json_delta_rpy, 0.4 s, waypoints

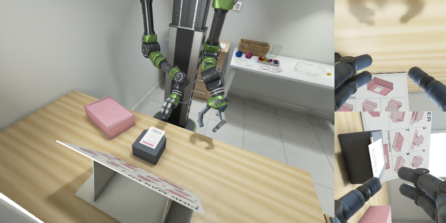R 493 127 117, 99 1 -11, 11 0 99, 20, tips 0 -19 146, 12 18 147, -12 18 147. L 484 345 127, 55 -3 -83, 15 99 6, 45, tips 0 31 145, 12 -30 147, -12 -30 147. Base. Camera 1031 347 619, -72 -28 -64, -41 91 7

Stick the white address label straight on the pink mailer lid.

{"right": {"position": {"x": 38.6, "y": 3.2, "z": -35.5}, "rotation": {"roll": -0.1, "pitch": 0.0, "yaw": 0.0}, "grip": 0.15, "thumb": {"thumb_x": 0.0, "thumb_y": -0.1, "thumb_z": 0.2}, "index": {"index_x": 0.0, "index_y": -0.7, "index_z": -0.5}, "middle": {"middle_x": 0.0, "middle_y": -0.6, "middle_z": -0.4}}, "left": {"position": {"x": -0.1, "y": 0.0, "z": -0.2}, "grip": 0.36, "thumb": {"thumb_x": 0.0, "thumb_y": 0.1, "thumb_z": 0.0}, "index": {"index_x": 0.0, "index_y": -0.1, "index_z": 0.0}, "middle": {"middle_x": 0.0, "middle_y": -0.1, "middle_z": 0.0}}, "base": {"forward": -0.1, "left": -0.1, "turn_left": 0.0}}
